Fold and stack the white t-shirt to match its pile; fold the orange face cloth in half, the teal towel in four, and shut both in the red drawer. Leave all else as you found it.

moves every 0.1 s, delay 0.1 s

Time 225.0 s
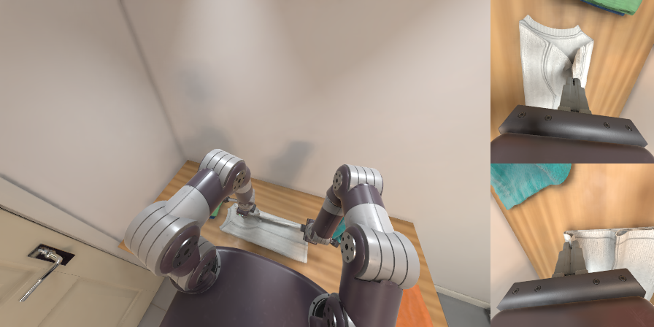C547 R581707325514589542471545415004e574588310 L504695340497597524537479590002e491576302 E520548

R498504492506500498500e504526533 L491515480503503501500
R498505494506500498500 L492516483503504501500e507509502
R497508491507500498500 L495519486503504501500e514509512
R498509492508500498500 L497521488503504501500e515514512
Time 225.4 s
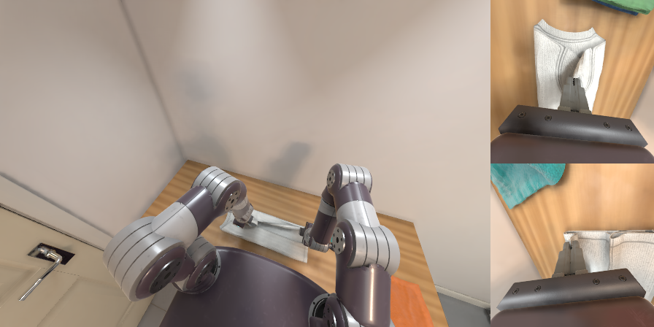C547 R581709323517586549472551419004e575597319 L501701333497596529542475587002e492580301 E520548

R499508494507500498500 L498521490503504500500
R499505496506500498500 L498517493503503500500e509516506
R498504497505500498500 L499513496502502500500
R499504499 L500508498e506508505
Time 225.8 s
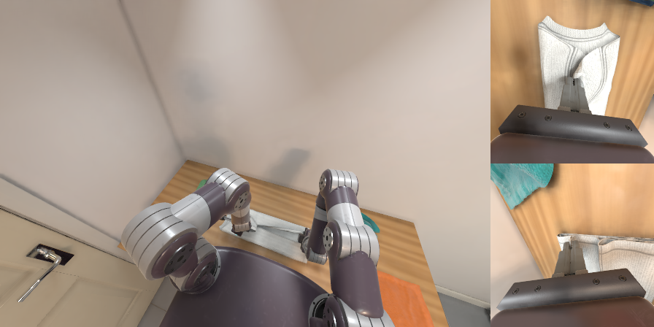C547 R580712321519580557474560424004e574606320 L500709329497595532546473584002e496587303 E520548

Re498500497 Le502503503
hold
R500499499 L499499499501500500500
hold
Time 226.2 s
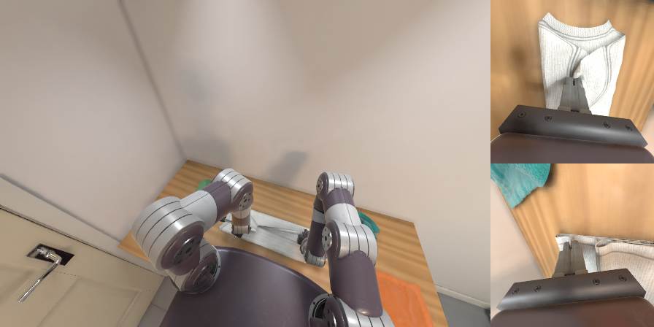C547 R580713321520579558474561425004e573607320 L500711329497594533547472584002e496588304 E520548

R500499499
R500499499500500500510 L500500500500500500510
R500499499499500500504 L500499499499500499507
R499498498497500501500 L499498498497500499512
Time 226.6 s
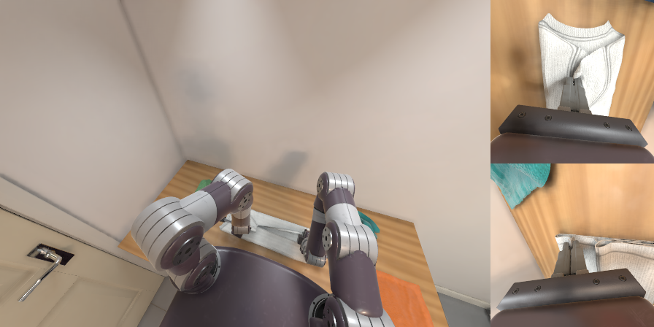C547 R580713321520580557474561425014e574606320 L500711329497594533547472584011e496588304 E520548

R499496497496500501509 L499497496496499499500
R499495496494500502521 L499497496494498499521
R498495496493500502500 L498497495493498499500
R498496495493500502500 L497497494493498499500
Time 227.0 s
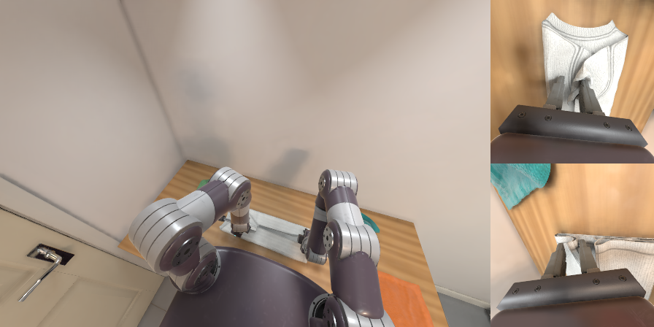C547 R580711320518584552473555421028e574600319 L500710328499596526545477586030e495585305 E520548

R498496494494500502500 L497498492494498499500
R498497493494500503500 L497499491494498499500
R497497493493500503500 L497500490493498500500
R497498492493500502500 L497500490493498500500
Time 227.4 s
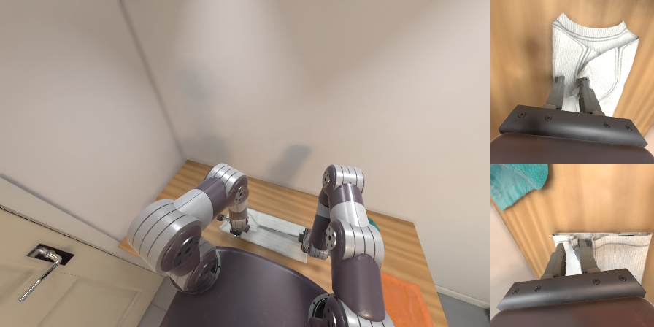C547 R579710318515589543471546416028e575594318 L498710325499599517542485589030e493584307 E520548

R497499493494500502500 L496500490493498499500
R497499492494500502500 L496499490493498499500
R497498492493500503500 L496498490493498500500
R498498492493500503500 L496497491493498500500
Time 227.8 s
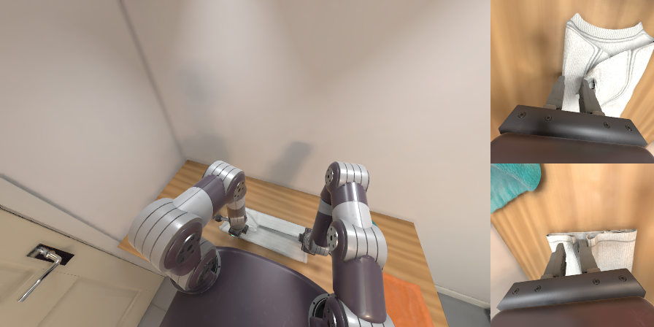C547 R578710315512593535470537412028e575590317 L497709321500600507540494592030e492583309 E520548

R498497494493500502500 L497495493495498500500
R498496494493500502500 L496492495497499500500
R498494494494500502500 L495490497
R498491495494500502500 L496489500
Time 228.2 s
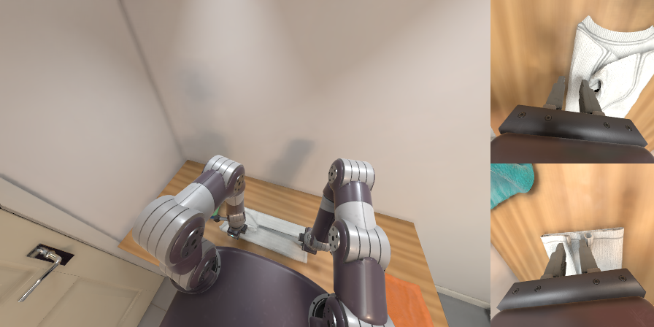C547 R577709312509596525469527409028e575586315 L495707318500600500538500593030e491580310 E520548

R499489497494500503500 L497488502
R500488499494500503500 L497488502
R500488499494500502500 L497488502
R500488499493500502500 L497488501
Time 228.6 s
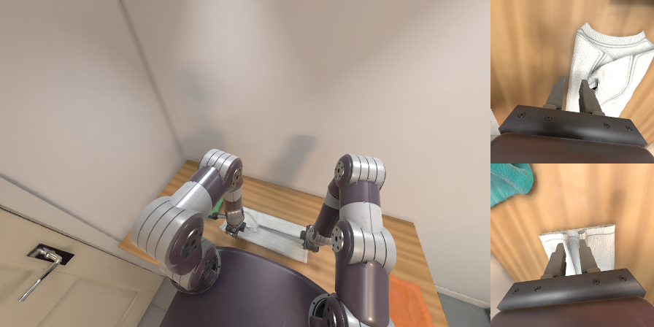C547 R577704312506598517468518407028e575578312 L494702319500600500538500593030e490575311 E520548

R500488500493500502500 L497488501
R500488500494500502500 L497488502
R500488500494500502500 L497488502
R500488500494500502500 L497489502
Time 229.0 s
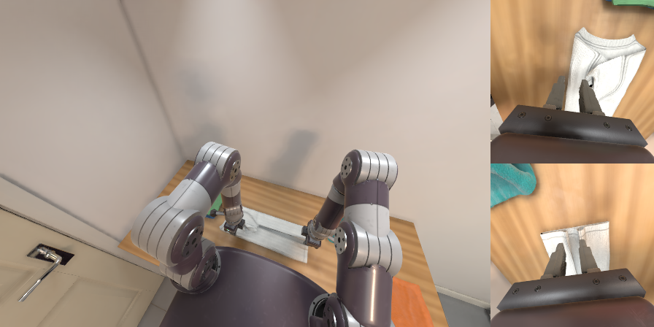C547 R577699312503600506468507406028e575572309 L493697321500600500538500593030e489570312 E520548

R499490499495500502500 L497490501
R500491499496500502500 L497492501
R500494500 L498495500
hold
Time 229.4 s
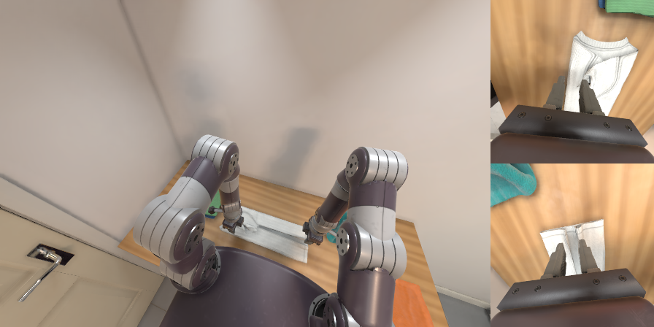C547 R577695312500600500468500405028e575568306 L492693321500600500538500593030e488567313 E520548

hold
hold
hold
R499500497500504500500
R499501495500509500500
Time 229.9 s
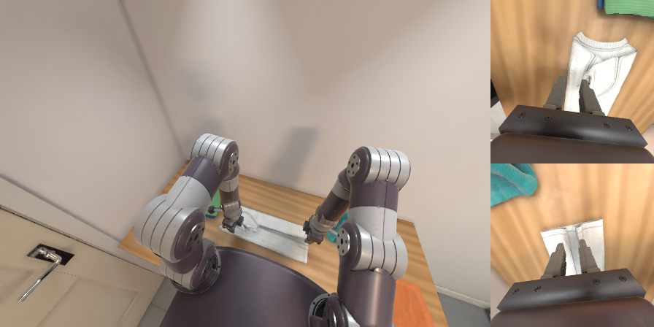C547 R577695312500600500467500406028e575568307 L492693321500600500538500593030e488567313 E520548

R498501494500514500500
R498502494500516500500
R498502493501518500500
R498502493501518500500
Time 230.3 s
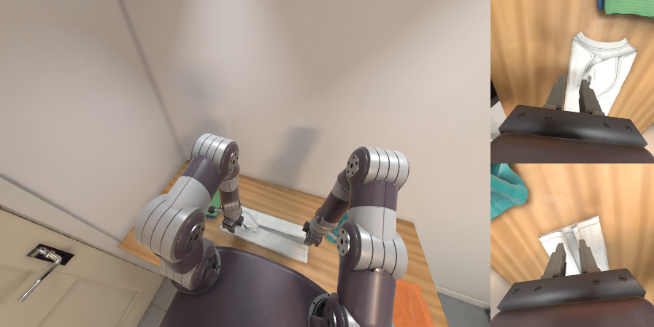C547 R576696310500600500449500414028e575569307 L492693321500600500538500593030e488567313 E520548

R498501493501518500500
R497502492501518501500
R498502492501518501500
R498502493500518500500
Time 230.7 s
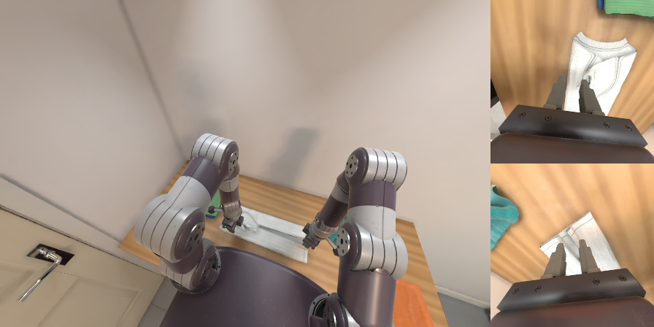C547 R575697307500600502428501431028e576570308 L492693321500600500538500593030e488567313 E520548

R498501493500518500500
R498502492501518500503
R498502492501518500500
R498502493500518500500
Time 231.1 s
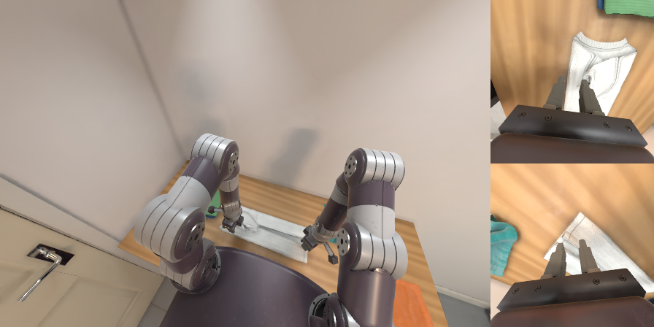C547 R575698304500600503412501453031e576572309 L492693321500600500538500593030e488567313 E520548

R498502493500518500500
R498502493501518500500
R497501493501518501500
R497501492501518501500
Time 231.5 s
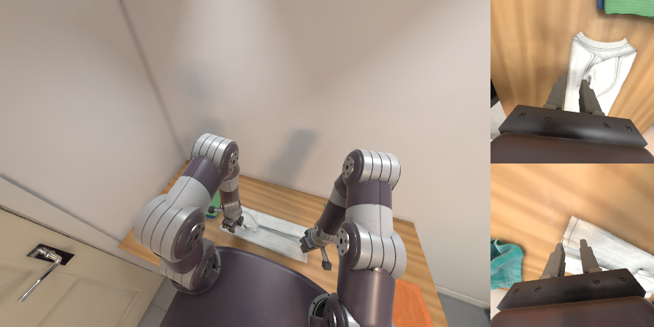C547 R574699301501600503402501478031e575573309 L492693321500600500538500593030e488567313 E520548

R498502492501518500500
R498502493501518500500
R498502493500518500500
R498502493500518500500
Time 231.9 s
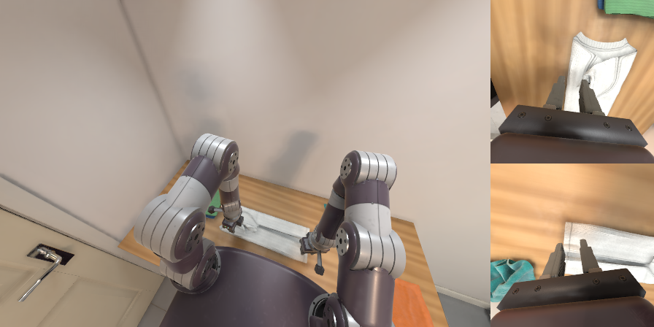C547 R573701298501600504400501508031e575575311 L492693321500600500538500593030e488567313 E520548

R498502493501518500500
R498501493501518500500
R498501493501515500500
R499501495500511501500
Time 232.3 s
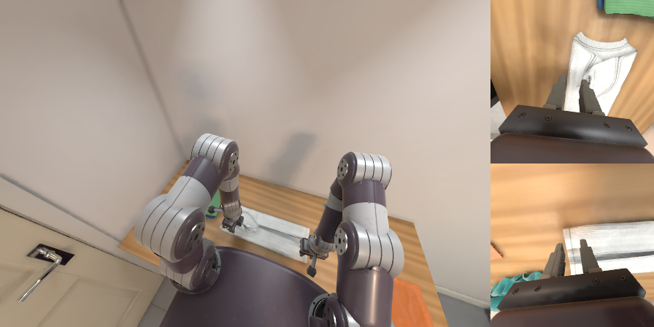C547 R572701296502600504405501531031e574577312 L492693321500600500538500593030e488567313 E520548

R500500497500506501500
Re497497489
Re496497490
Re496497490
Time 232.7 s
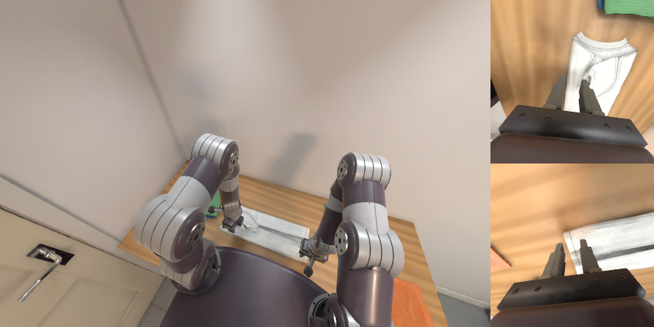C547 R572702295501600504407500538031e575578312 L492693321500600500538500593030e488567313 E520548

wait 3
L501499501
L503499505502502499500
L506500511503504499500
L509499517505506500500
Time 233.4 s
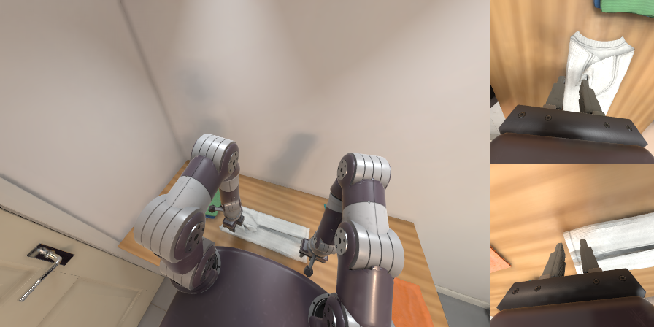C547 R572702295501600504407500538031e575578312 L493693324501600502540498591030e489567313 E520548

L513498524507508501500
L516498529508510501500e512502505
L519498532509511502500e512503503
L521496533509513503500e513503502
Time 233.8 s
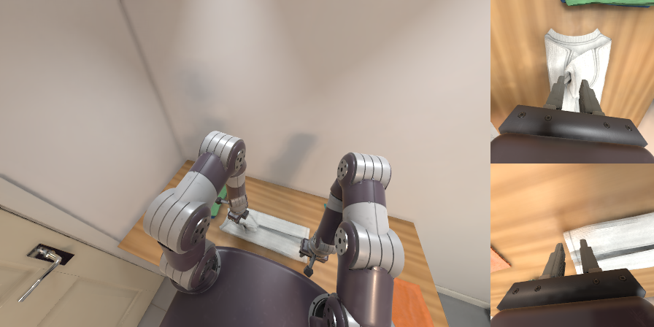C547 R572701295501600504407500538031e575577311 L500693338499599514554488583030e494568316 E520548

L523495534509514504500e515503503
L525496534509515505500e516505503
L527496532508516507500e519506503
Re501500500 L529496527506516508500e522506503
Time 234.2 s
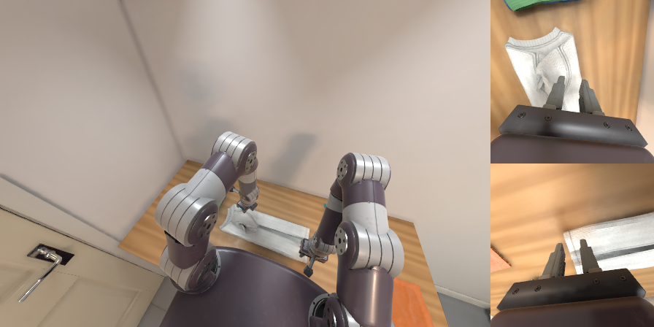C547 R572702295501600504407500538031e575578312 L509692350495597525570485570030e501570318 E520548

L530496521504516508500e521507501
L532498514501516508500e522509500
R499499499e500500500 L534499507498517508500e523509500
L536501500496517507500e523509498
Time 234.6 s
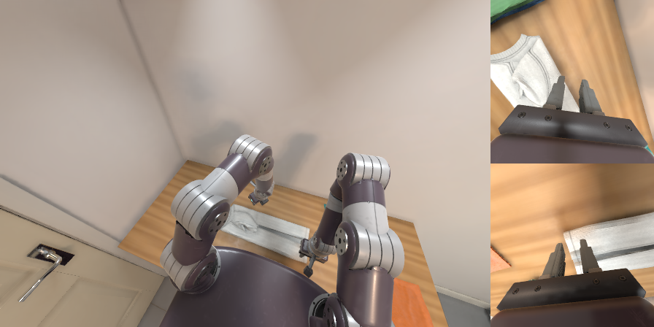C547 R572702295501600504407500538031e575578312 L523692357490595528586494551030e510574319 E520548

L538503493493517506500e522511497
L539504487491517504500
L540505482490517501500
L540504479489516499500
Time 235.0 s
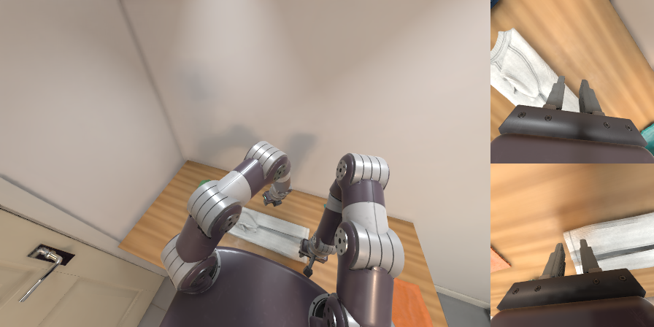C547 R572702295501600504407500537031e575578312 L539694353489598519596505529030e520578317 E520548

L538504477489516498500
L535503477490515497500
L532502478491513496500
L527501480492511495500
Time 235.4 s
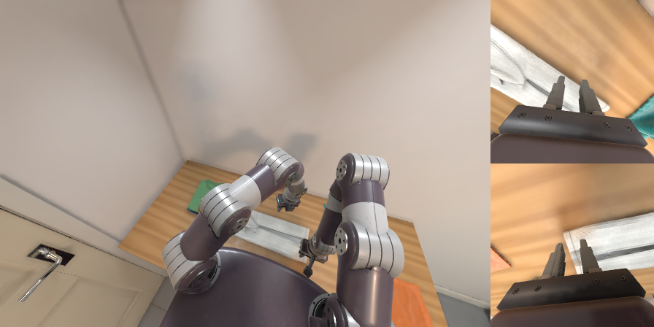C547 R572702295501600504407500537031e575578312 L555695344495600507600505507030e527581315 E520548

L522501484494509496500
L515500489496506497500
L508499494497503498500
L502499497
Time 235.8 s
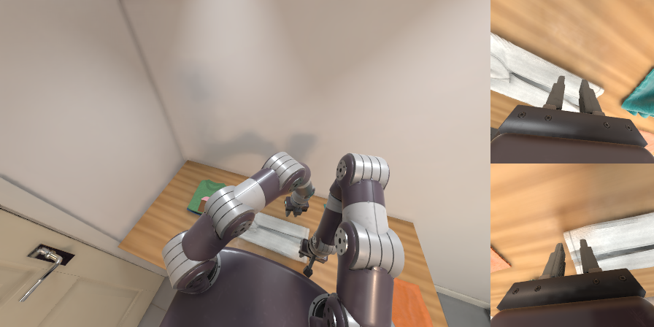C547 R572702295501600504407500537031e574578312 L563696339499600500600501497030e529583314 E520548

hold
L499499499500500499500
hold
L499500499
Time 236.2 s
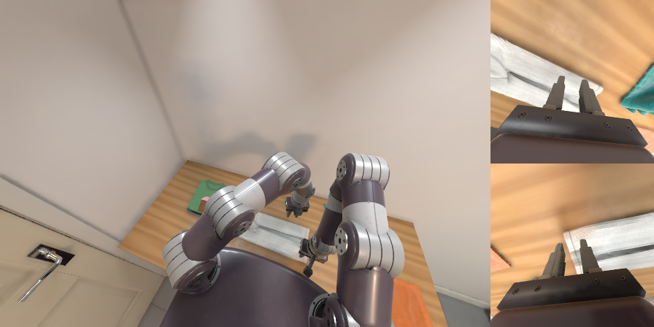C547 R572702295501600504407500537031e575578312 L563695339500600500600500497030e529583314 E520548

R499501499 L503502497499501500500
R499504499 L508504494498501501500
R500506500 L514505491497502501500
R500507500 L518507489497503501503
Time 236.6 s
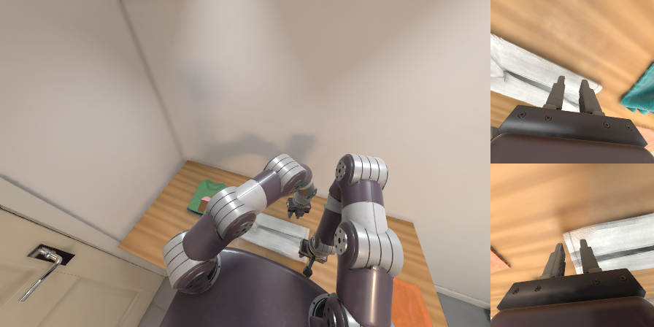C547 R572704295501600504407500537031e575580312 L566697337499600497600501495030e531586314 E520548

R500507499 L520508488496503500500
R499508499500500499503e499508500 L520509488496502500500e507511499
R499508499 L520508488496502501500
R499507500 L517508489496503501500
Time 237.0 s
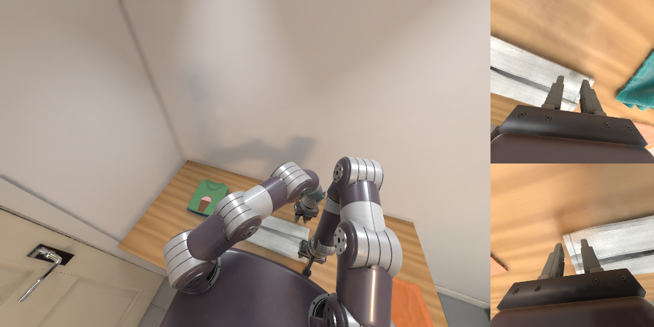C547 R572707295502600504407500538034e574583313 L575700332497600491600502491033e536592312 E520548

L511504493
R499501499 Le498511498
R499500499 L500500499
R499503499 L505504496499501500500
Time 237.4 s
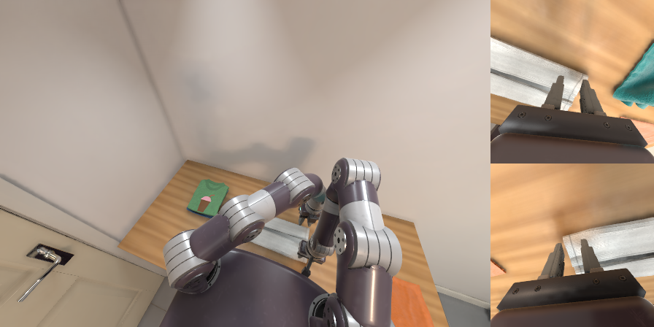C547 R572708295502600504407500538034e575585314 L579702331497599489599502489033e538595312 E520548

R499505500499500500500 L512508492497502501500
R499504500 L510507493
L504503497
L500501497
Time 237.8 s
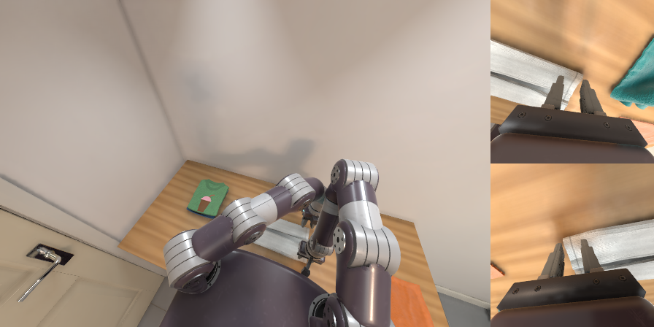C547 R572710295502600503407501538034e575586314 L582704329496599487599503488033e539601311 E520548

R498502500 L500508495
R499505501 L503517493
R499499500500500500500 L499499500500500500500
R499498500
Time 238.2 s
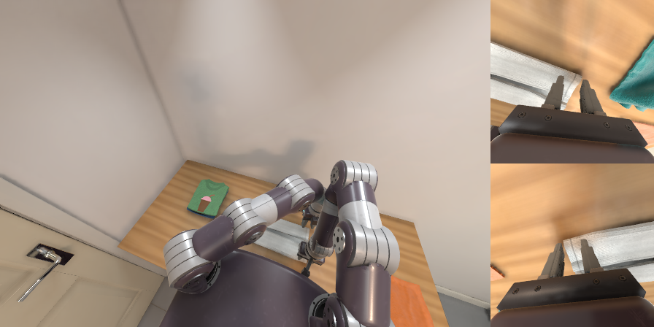C547 R572711294502600503408501538034e575588315 L583705329496599487599502488033e540602311 E520548

L499497500500500500500
L499496500
hold
hold
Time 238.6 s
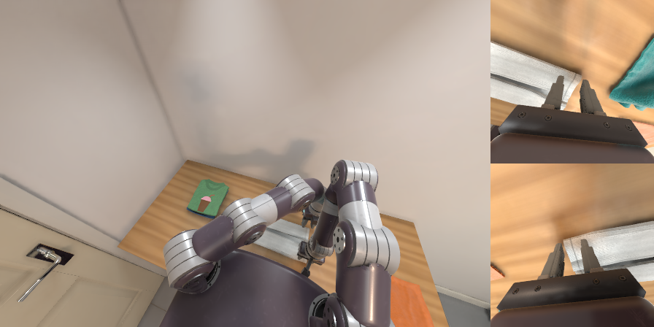C547 R572710294502600503408501538034e575587314 L583705329496599487599502488033e540602311 E520548

R499500500 L499500499
R499501500 L499501499
R499501500 L499503499
R499502500 L499503499
R499502500 L498504498
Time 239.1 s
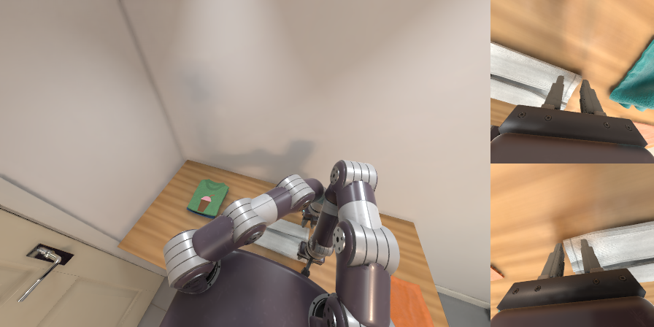C547 R572711294502600502408501538034e575588315 L583706330496599487599502488033e540603311 E520548

R499502499 L499503498
R499501499 L499503498
R499501500 L499503497
R499502501 L498504497
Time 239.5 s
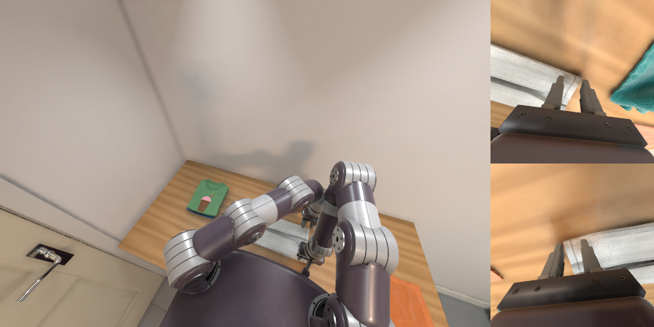C547 R572712294502600502408501538034e575589315 L583707329497599487599502488033e540604311 E520548

R499502501 L498504497
R499502501 L499503497
R499501500500500500496 L499503497500500500497
R498502501 L498503497
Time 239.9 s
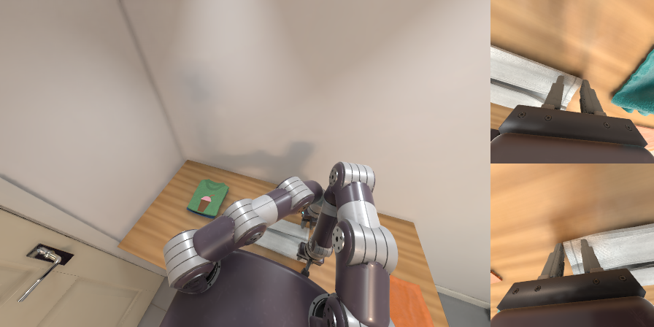C547 R572713294502600502408501538034e576591315 L582709329496599487599502489033e540605311 E520548

R498502501501500500495 L498504497500501500495
R497502501 L498504498
R497501501500499499496 L498503498500500500496
R496501501 L497503498
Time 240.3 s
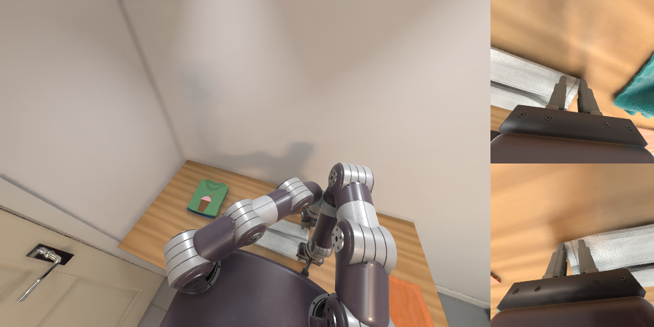C547 R572715295502600503408500539020e575592316 L582711329496599487599502488021e540606312 E520548

R499499500500500500500 L499499499
hold
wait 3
L497497501501500500487
L494494502501501499497
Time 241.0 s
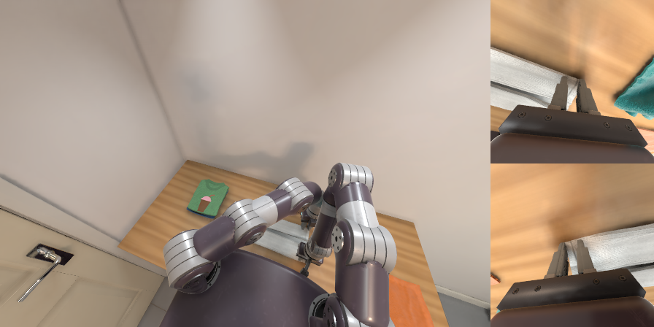C547 R572714295501600503408500539020e575592316 L581710329496599488599503488017e540606311 E520548

L491492504501501499500
L488491504502501500524
L488490505502501500500
L489490505502501499507
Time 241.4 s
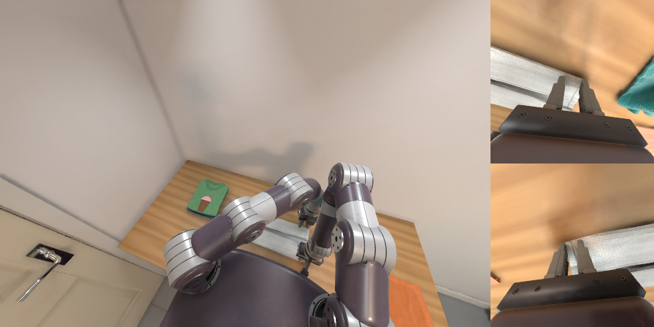C547 R572714295501600503408500539020e575592316 L577707332497599490599502487037e538600312 E520548

L490491504
L492493503501501500500
L495496501
hold
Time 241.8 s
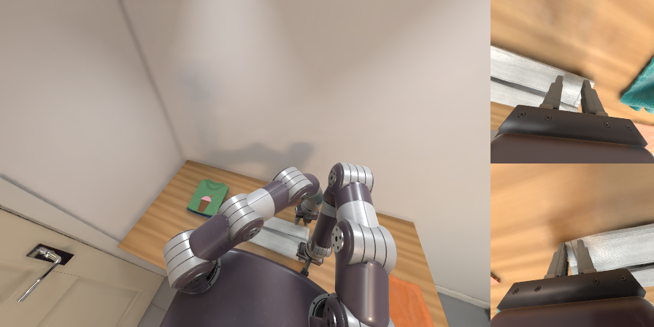C547 R572714295501600503408500539020e576592316 L575705333497600491599501486036e537596313 E520548

hold
R499495499501500499497
R499490500502499499516
R499488500503499499500
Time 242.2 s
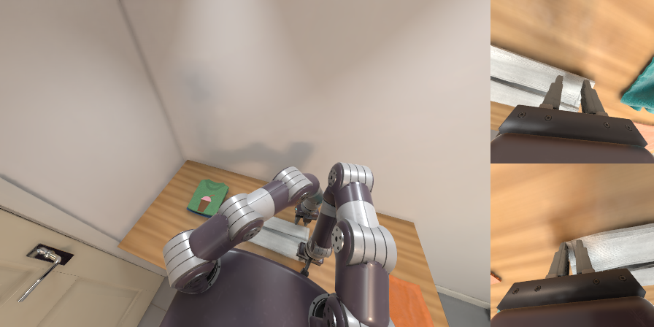C547 R572713295502600504408500538034e575590315 L575705333497600491599502486036e537596313 E520548

R499489500503499499500
R499493499
hold
hold
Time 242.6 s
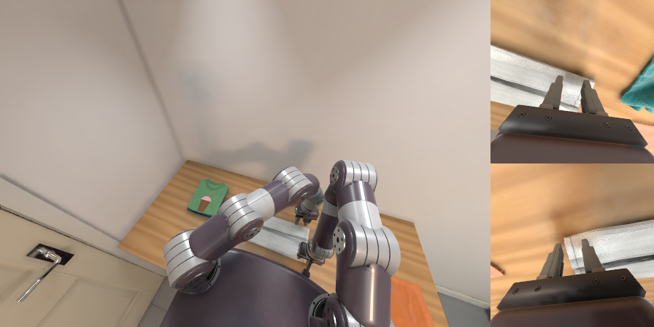C547 R572710295503600507407500537036e575587314 L575705333497600491599502486036e537596313 E520548

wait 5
R498499500 L499499500
R498499501 L498499501 B500500499
R498499502500499500500 L497499501501499500500 B499500497
R498499502 L497499502 B499501495
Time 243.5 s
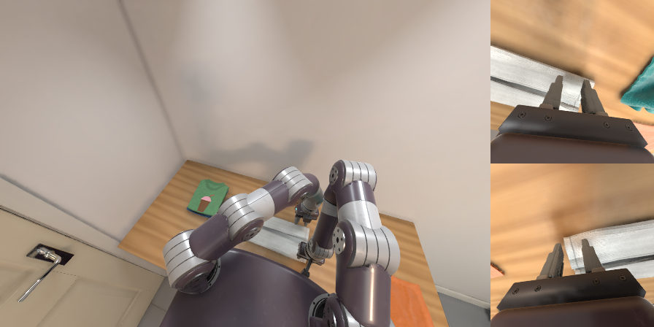C547 R572710295503600507407500537036e574587314 L574705333497600492599502486036e537595313 E520548

R498499502500499500500 L496499503500499500500 B499501494
R497499504500498500500 L495499504500498500500 B499501492
R497500506 L494499505500498500500 B498501491
R497500506500498500500 L494499506500498500500 B498501490
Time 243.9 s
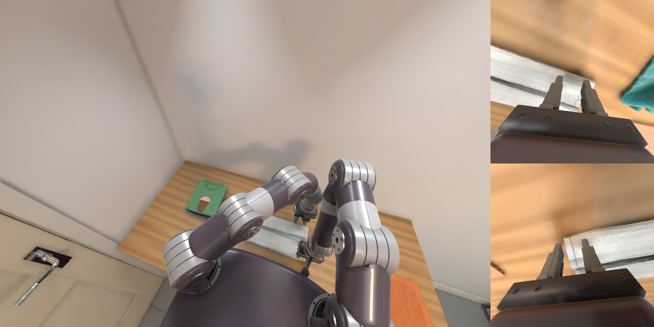C547 R571710297502600506406500535036e573586314 L573704334497600492599502488036e536595314 E520548

R496499506501497500500 L493499506500497500500 B498501488
R496499506501497500500 L492499506500497500500 B498501486
R496499507500497500500 L491500507500497500500 B497501485
R495499508500497500500 L491500509500497500500 B497501485
